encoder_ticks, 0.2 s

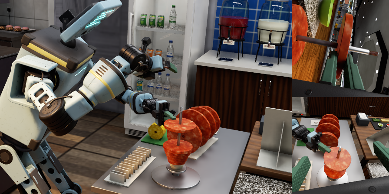R joints 102 60 -43 101 115 -66 135, 538 -232 514, 40 81 -43, 90 -26 36, 110. L joints 70 26 -60 97 -131 9 -88, 594 -39 255, 56 -83 -1, 0 -1 100, 13. Torso joints 423. Base. Camera 641 -1656 869, -10 95 -30, 99 12 5
3214,2731,1561,3196,3359,1292,3581,110,2846,2349,1362,3147,558,2151,1044,13,423,0,0,2048

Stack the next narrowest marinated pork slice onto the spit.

3214,2731,1561,3197,3359,1293,3581,110,2843,2353,1294,3091,574,2058,1023,0,423,0,0,2048
